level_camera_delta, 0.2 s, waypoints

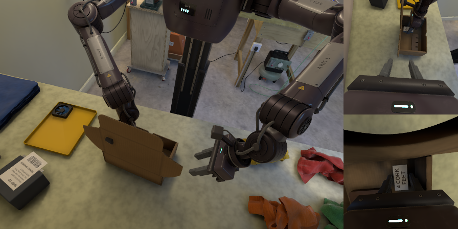R -104 721 427, -8 98 -19, -93 0 37, 47. L 135 518 286, -54 82 20, 35 0 94, 45. Base. Camera 741, 9 74 67, 99 -12 0

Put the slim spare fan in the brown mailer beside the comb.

R500496500500500500505 L500500500500500500500 B500500500
